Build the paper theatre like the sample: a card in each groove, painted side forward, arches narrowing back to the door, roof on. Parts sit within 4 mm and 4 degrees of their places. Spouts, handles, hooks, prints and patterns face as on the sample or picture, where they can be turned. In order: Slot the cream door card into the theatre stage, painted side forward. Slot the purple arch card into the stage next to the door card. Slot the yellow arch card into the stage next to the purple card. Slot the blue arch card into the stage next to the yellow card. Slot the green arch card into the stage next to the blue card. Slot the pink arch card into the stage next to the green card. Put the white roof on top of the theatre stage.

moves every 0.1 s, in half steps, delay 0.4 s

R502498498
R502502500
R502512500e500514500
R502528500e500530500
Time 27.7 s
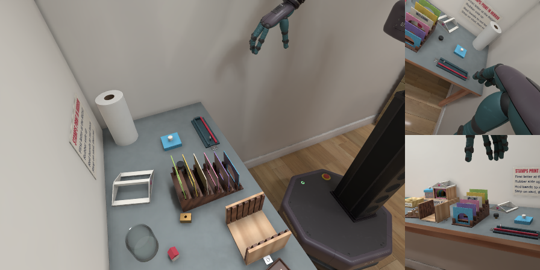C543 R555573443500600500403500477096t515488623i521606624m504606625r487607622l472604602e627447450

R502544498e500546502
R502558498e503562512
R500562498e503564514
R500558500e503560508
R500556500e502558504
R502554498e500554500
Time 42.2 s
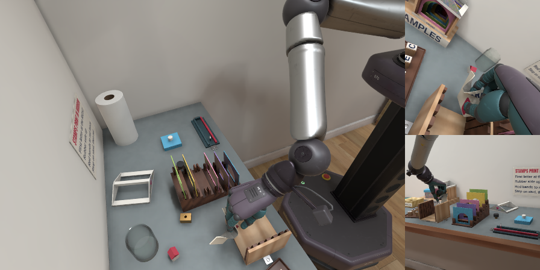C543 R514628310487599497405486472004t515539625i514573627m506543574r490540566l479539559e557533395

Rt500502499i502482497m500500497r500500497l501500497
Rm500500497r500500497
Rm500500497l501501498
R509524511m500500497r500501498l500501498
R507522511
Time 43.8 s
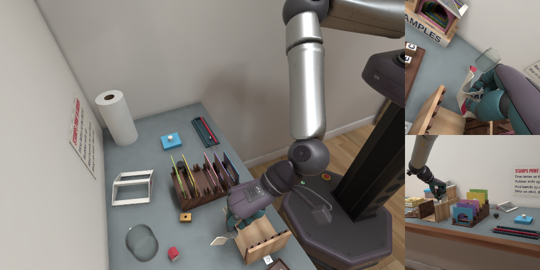C543 R514628309487599497405487473000t516545623i515571627m507544567r490541560l478540554e557532395

R501490510i500489497
R501488510t502504499i500492498
R503488508t500502499i500494498
R502488504t500503499m500501499
Rt499501500i500498500m500501498r499501499l500501499
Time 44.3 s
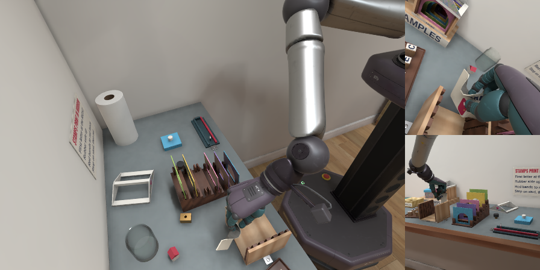C543 R514627310489599498404489473000t515543623i516565626m507544567r490541560l478540554e558531396

Rt500500501i500499500m500500499
hold
R500498502t500502499i500498499m500500501
Rr500500501l501499501
R500496502i500497500
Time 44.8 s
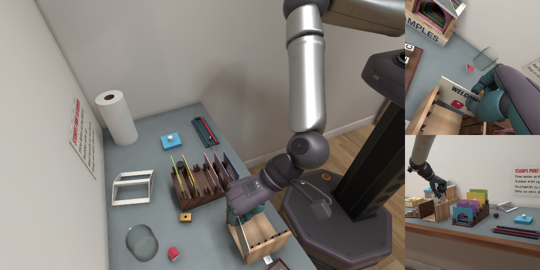C543 R514625311490599498404490473000t515545623i516559624m507544566r490541559l478541554e558529396

R502494502
R502488502
R502484502
R502476502
R502470502
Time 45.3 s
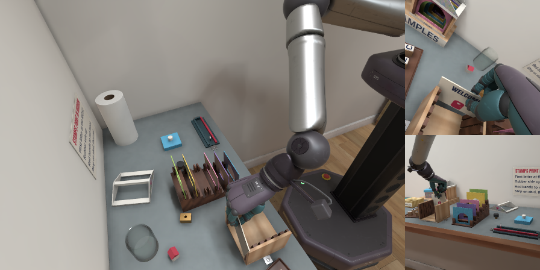C543 R514624311490599498404490473000t515545623i516559625m507544566r490542559l479540554e558529396

R502464502
R500460502e505480508
R500460502
R500460502
R502462500
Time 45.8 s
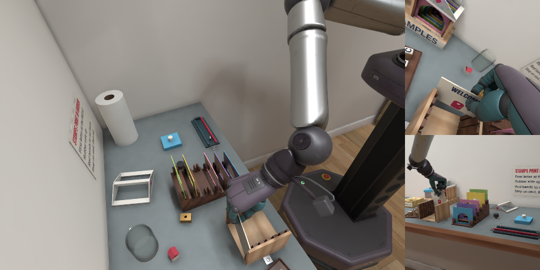C543 R514621311490599498404490474000t515544623i516559625m507544566r490542560l479540554e558527397

R502466500
R502472502
R502478502
R502486502
hold
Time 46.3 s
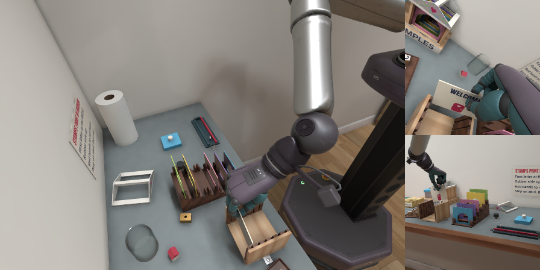C543 R514613311490599498404490474000t515544623i516559625m507544566r490542560l479540554e560521398

hold
hold
R503500506490498499500t500503500
R503504512482496500500
R504508518474494500500i501497499r500500499l500500499e502528562
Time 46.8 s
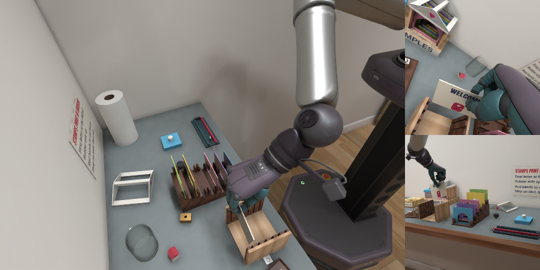C543 R514609311490600498404490473000t515544623i516559625m507544566r490542560l479540554e560519398

R504510518472492501500t501504499i501496499e502538568
R504510518472492499500
R504510518472494499500
R503506512480496500500
Ri500495499
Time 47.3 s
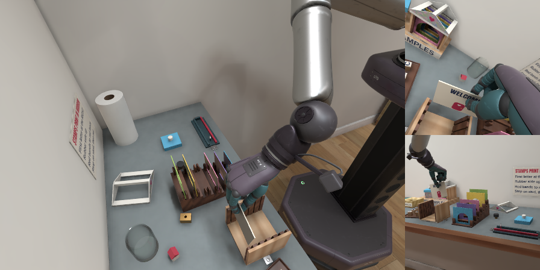C543 R514609312490599491405488473000t515545624i516559625m507544566r490542560l479540554e561520404

hold
hold
hold
Rt500505498i501495498
hold
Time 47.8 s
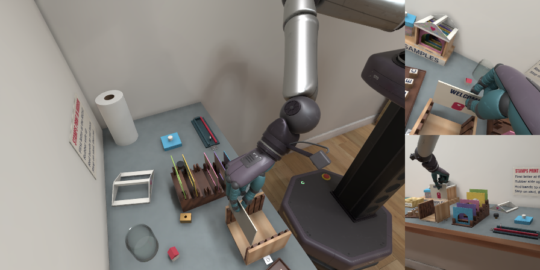C543 R514611314491596474406484471000t515545623i516559626m507544566r490542559l478540553e562527415

R500502502500502496500
R500506502499502492500
R500508502499502492500
R502508502
R502508502
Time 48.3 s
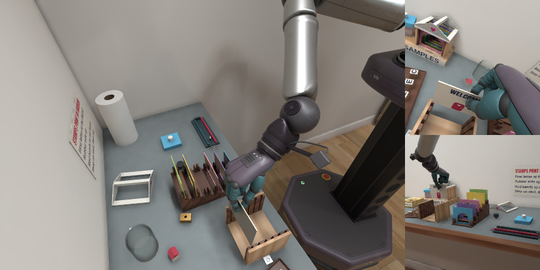C543 R514611314491596474406484471000t515545623i516558625m507544567r490542559l478540553e562527415

R502508502
R502510502
R502510500
R502512500
R502512500
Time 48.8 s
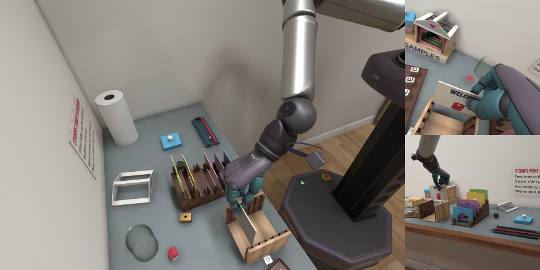C543 R514613314495596473405487472000t515545623i516558625m507544567r490542559l478540553e561527415

R502512502
R502512502
hold
hold
hold
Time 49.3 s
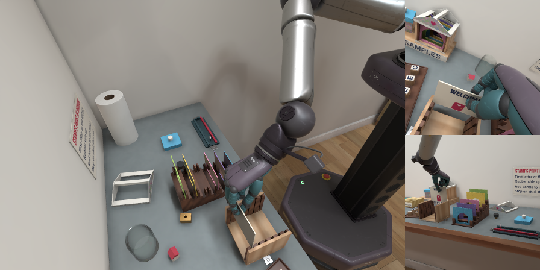C543 R514616314495596473405487472000t515545623i516558625m507544567r490542559l478540553e561529414

R502500502
hold
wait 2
R502508500502500500500
R502520500e495520492
R502536500e496532496
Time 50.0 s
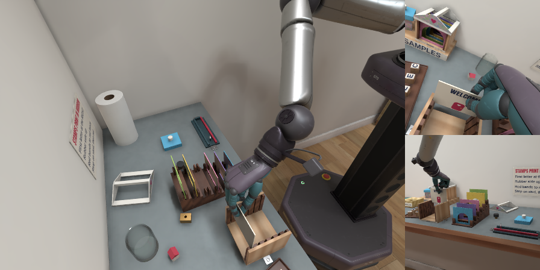C543 R514617314495596473405487472000t515545623i516558625m507544567r490542559l478540553e561531414

R500548500e493546495
R500558500e495550494
R500558500e495550494
R502554502e496548496
R502540502500500500500
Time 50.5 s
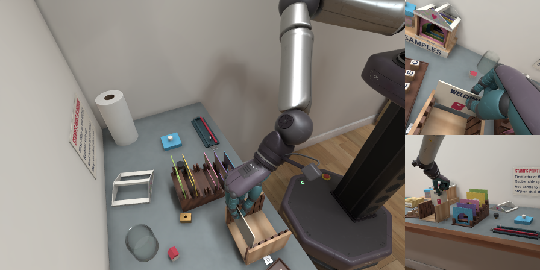C543 R514620314495597474405488472000t515545623i516558625m507544567r490542559l478540553e560533414

R502532502
R502524502t501504499i500497499
R498512500t500501500i500499500
R496502498t500499500i500501500
Rt500497500i500503500
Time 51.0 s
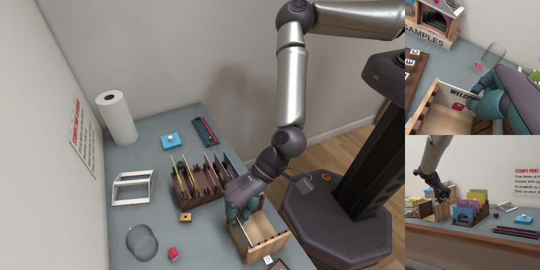C543 R514633314495597474405488472000t515545623i516558625m507544567r490542559l478540553e559543413

Rt500496500i500504500
R500498500
Ri500499500
Rt500495500m500500501r500500501l500500501
Rt501494500m500500502r500500502l500500503
